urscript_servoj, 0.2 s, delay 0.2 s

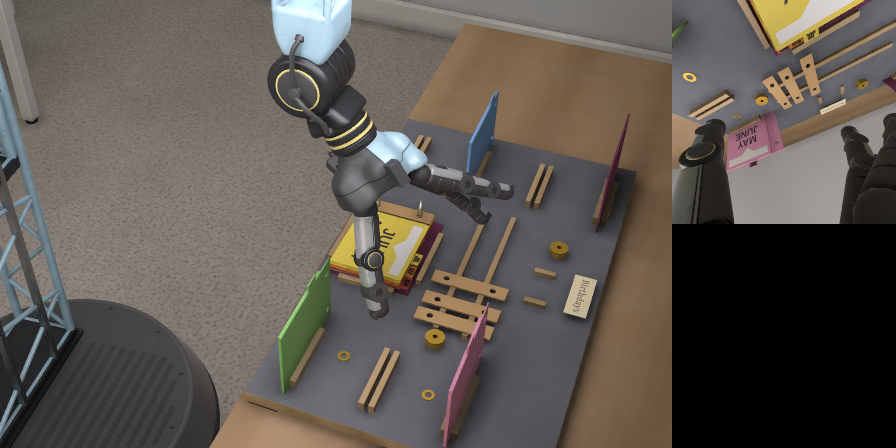R joints 5 67 -2 114 0 -35 -58, 720 -91 139, 56 -9 -83, 52 81 27, 152, tips 0 -92 176, 30 124 157, 0 91 178, -30 123 159. Torso joints 851. Camera 867 -978 1002, -21 71 -67, 96 28 -1
servoj([0.0947, 1.1629, -0.0381, 1.9980, -0.0032, -0.6175, -1.0150])
rq_move(0)
set_thumb([0.000, -0.092, 0.176])
set_index([0.030, 0.124, 0.157])
set_middle([0.000, 0.091, 0.178])
set_ring([-0.030, 0.123, 0.159])
set_torso([0.851])

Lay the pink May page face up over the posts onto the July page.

servoj([0.0958, 1.2131, -0.1467, 1.9849, -0.1229, -0.8479, -1.1439])
set_ring([-0.030, 0.125, 0.157])
